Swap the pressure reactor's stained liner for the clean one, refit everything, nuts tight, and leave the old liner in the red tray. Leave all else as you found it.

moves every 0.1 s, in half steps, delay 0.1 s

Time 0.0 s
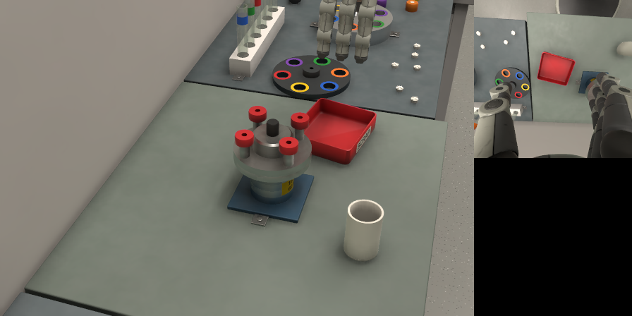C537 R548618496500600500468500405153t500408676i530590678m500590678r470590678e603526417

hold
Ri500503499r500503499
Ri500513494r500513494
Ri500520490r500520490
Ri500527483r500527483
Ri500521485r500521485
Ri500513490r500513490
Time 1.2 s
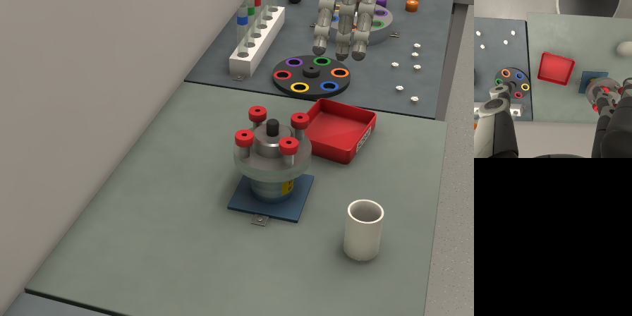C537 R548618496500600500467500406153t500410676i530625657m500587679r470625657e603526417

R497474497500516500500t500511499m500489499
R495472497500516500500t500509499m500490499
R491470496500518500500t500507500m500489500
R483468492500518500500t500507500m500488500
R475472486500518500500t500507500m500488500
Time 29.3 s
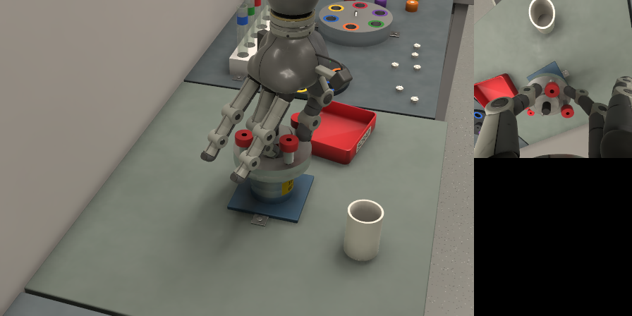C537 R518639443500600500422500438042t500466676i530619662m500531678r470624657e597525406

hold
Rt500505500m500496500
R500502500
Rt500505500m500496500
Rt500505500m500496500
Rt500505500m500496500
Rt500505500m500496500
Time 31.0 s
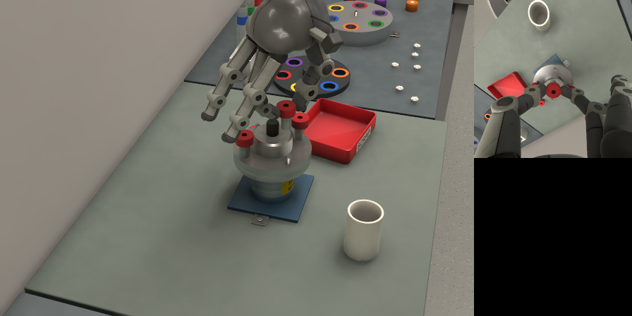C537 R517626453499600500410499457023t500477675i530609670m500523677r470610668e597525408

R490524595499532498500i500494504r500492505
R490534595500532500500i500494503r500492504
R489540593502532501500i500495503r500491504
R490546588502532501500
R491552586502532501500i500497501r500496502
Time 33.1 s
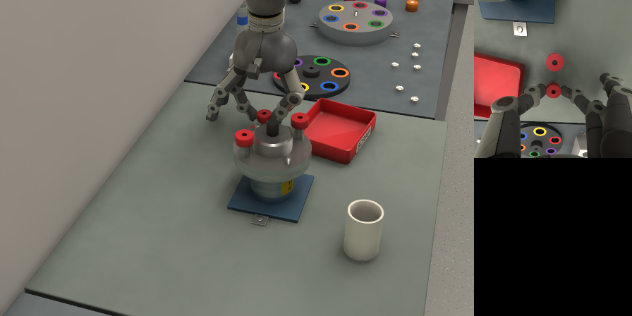C537 R511665501500600500405500531025t500476675i530595676m500524678r470595676e569548437

Rt500497500m500502500
Rt500496500m500503500
Rt500493500i500508496m500506500r500509496
Ri500518490r500519490
Rt500495500i500520488r500520488
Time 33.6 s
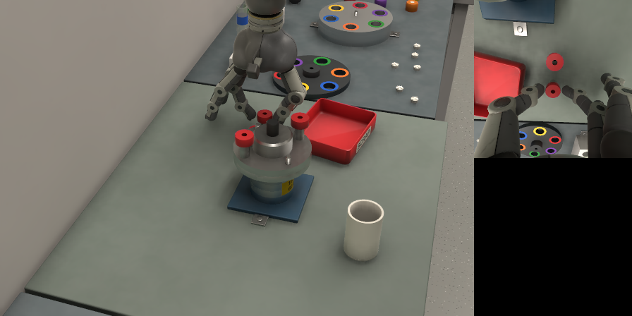C537 R511665501500600500405500531036t500470676i530600674m500529678r470600674e569548437

R500482500500502500500i500518488r500516489
R500456500i500512491r500512491
R501432498500512500500i500508494r500509493
R504420493499528498500i500504496
R505414482499536498500i500502498
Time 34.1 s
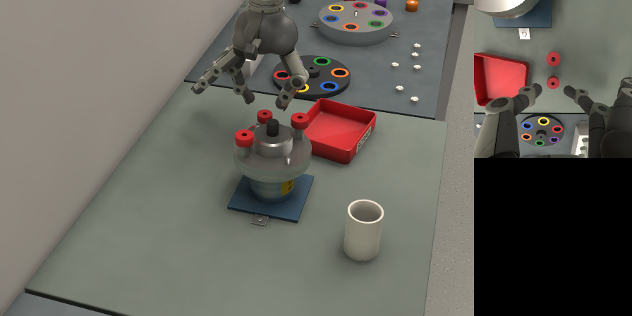C537 R511654501499600500408499539041t500467676i530623658m500531678r470623659e571545434

R508414471500536500500i500503497r500501499
R514420456500536500500i500503497
R517430443499538498500i500505496
R519446430499536498500
R523460421498536499500i500503497
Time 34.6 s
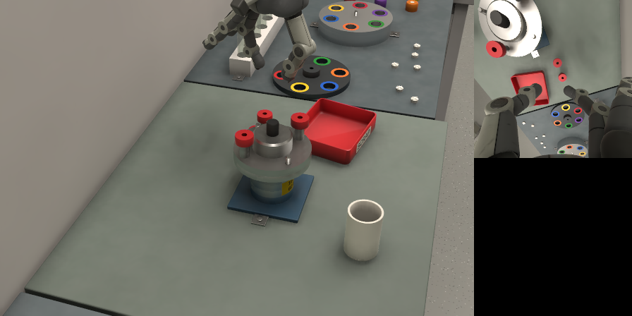C537 R515632489500600501428499569041t500467676i530623658m500531678r470624657e579535422

R526470416498536499500
R525480414499536498500
R524494418499536498500
R521510429498536501500
R517530449498534501500
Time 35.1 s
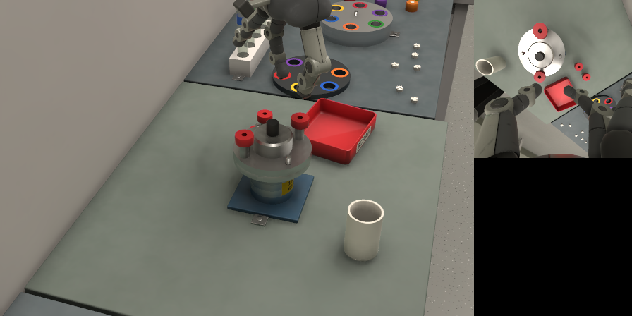C537 R521627466500600501456499590041t500467676i530625657m500531678r470624657e593526408

R510546470499532498500
R502548487499522498500
R499542496
R505526517
R515512544
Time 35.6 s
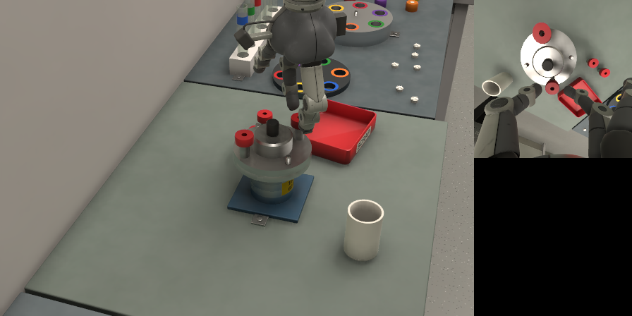C537 R523638461500600500475500597041t500467676i530625657m500531678r470624657e594525406

R517504560
R515500566
R489502549t500509499
R456502513t500510499
R447500484t500507499
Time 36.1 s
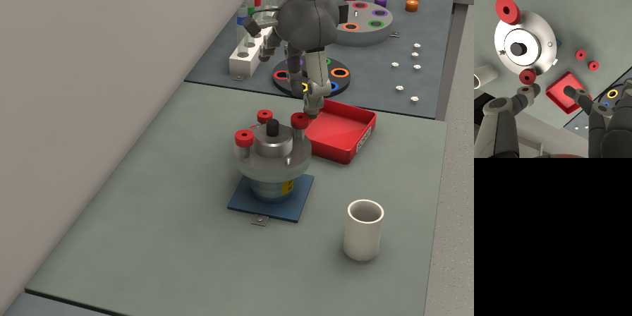C537 R525639474500600500475500597042t500466676i530625657m500531678r470624657e589528411

R453498468
R470498454t500495501
R481500443t500492502
R510500454t500487504
R542502486t500486503
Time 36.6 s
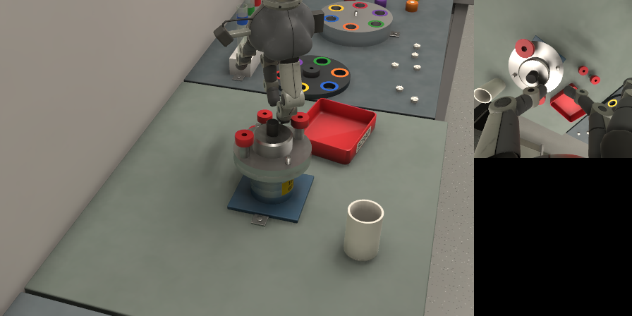C537 R516638464500600501475500597034t500474674i530625657m500531678r470624657e586528409

R541500507t500490502
R526502509t500495501
hold
Rt500503500
R501500504500500500500t500504499
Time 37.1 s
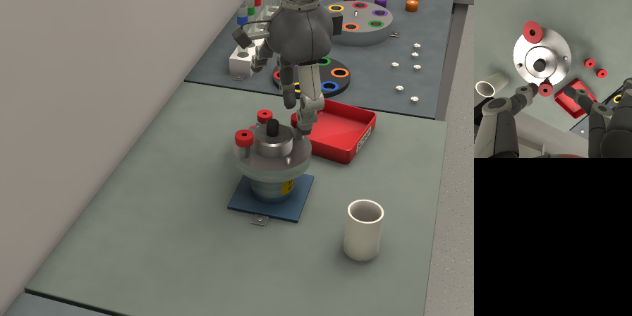C537 R522638464500600500475500597049t500459677i530625657m500531678r470624657e591526407

R510502512t500506499
R521502523t500507499
R522500541t500509499
R517500558t500511498
R488500545t500514498
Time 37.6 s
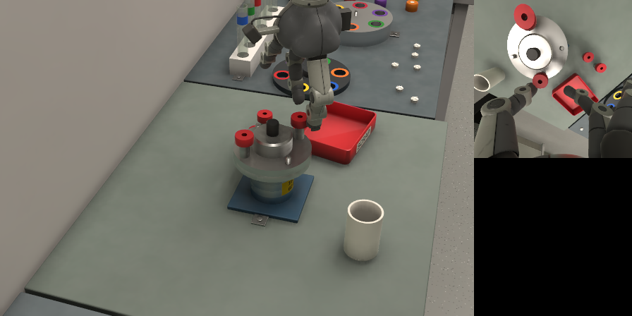C537 R527639469500600500475500597051t500457677i530625657m500531678r470624657e592527408

R453500511t500513497
R447498484
R458498470t500501500
R473498458t500496501
R482498445t500493502
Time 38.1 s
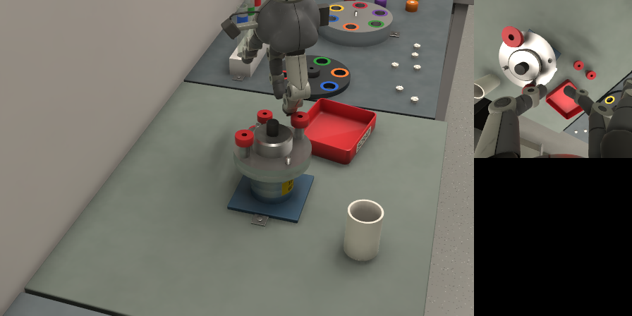C537 R517638469500600500475500597029t500479672i530625657m500531678r470624657e586529410

R508500456t500488504
R542502486t500486504
R551502512t500488503
R548506530t500493501
R530506546
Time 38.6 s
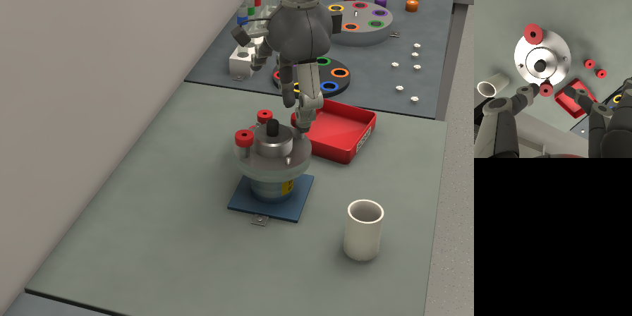C537 R523638464500600500475500597048t500460677i530625657m500531678r470624657e591526407

R517502558t500505500
R489500543t500510499
R456500513t500512499
R446498484t500510498
R446496466t500505499
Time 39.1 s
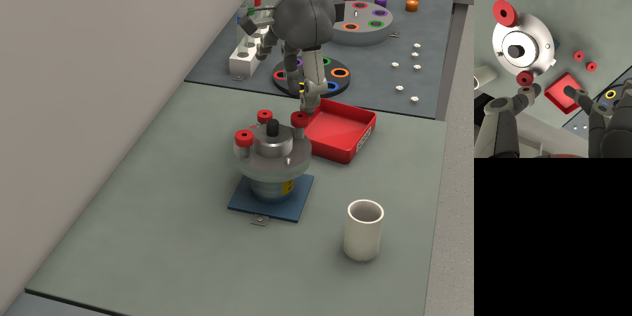C537 R521638474500600500474500597036t500472675i530625657m500531678r470624657e587529411

R465498450t500497501
R481500441t500493502
R510500455t500488504
R544502487t500487503
R549502513t500490502
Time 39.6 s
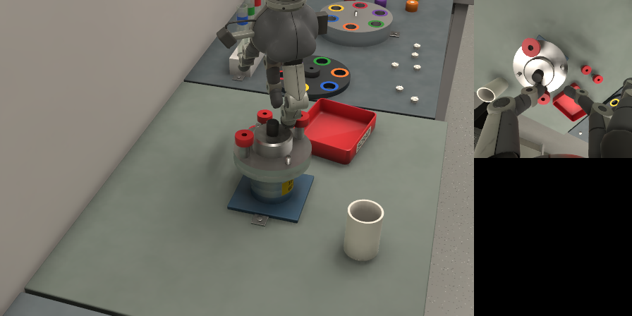C537 R518638463500600501475499597038t500470676i530625657m500531678r470624657e588528408

R544504531t500495501
R530504546t500501500
R518500557t500506499
R490500546t500511498
R455500517t500512498
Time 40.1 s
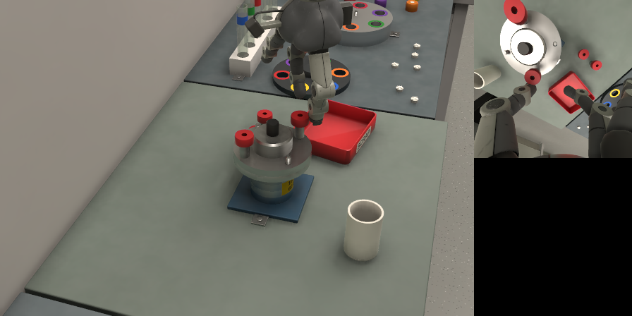C537 R526638474500600500475500597049t500459677i530625657m500531678r470624657e589528410

R442498487t500510498
R446496466
R469496449
R487496439t500495502
R515498452t500491503
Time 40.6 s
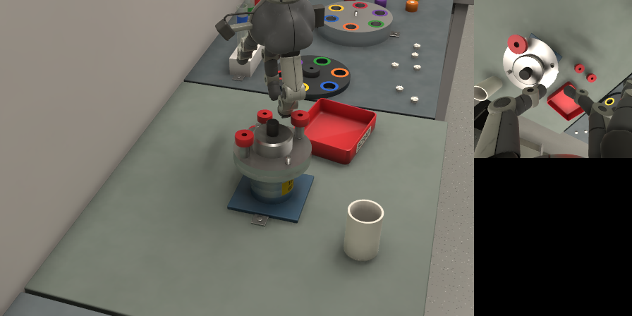C537 R516637468500600500475500597033t500475673i530625657m500531678r470624657e585529410

R546502478t500490503
R553502510t500492502
R548502530t500495501
R530500548
R511498559t500503499
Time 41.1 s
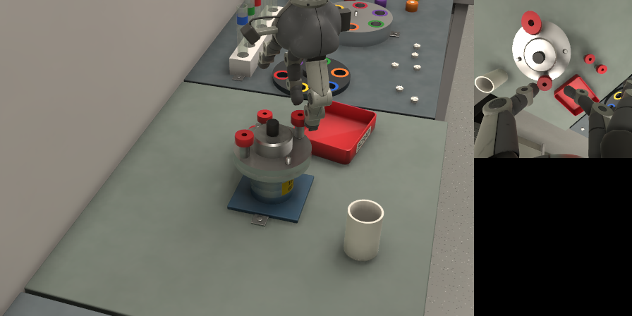C537 R526638466500600500475500597048t500460677i530625657m500531678r470624657e593526407

R481500543t500505499
R456502513t500505499
R451500487
R456498471
R470500454
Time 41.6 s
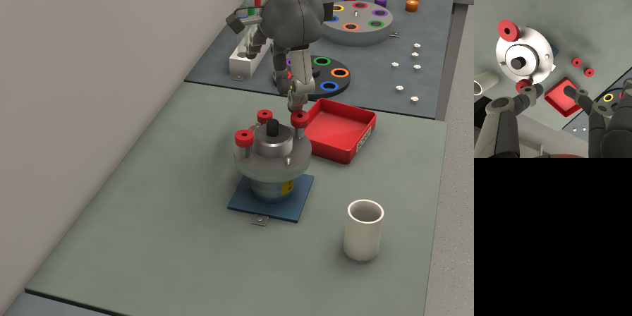C537 R519637473500600500475500597038t500470675i530625657m500531678r470624657e586529411

R487500441t500496501
R516500454t500495501
R543500483
R540500501t500499500
R518498503
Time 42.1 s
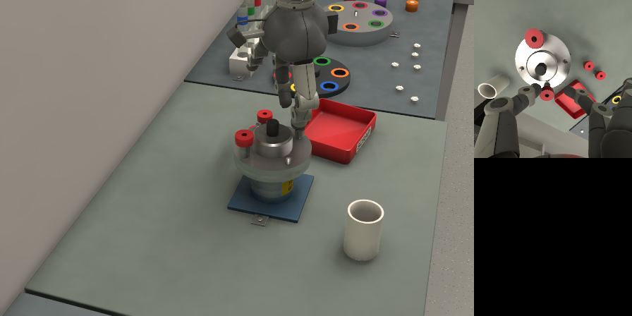C537 R522637463500600501475499597043t500465676i530625657m500531678r470624657e591527407

R502500499t500502500
hold
hold
R501504489
R505510480
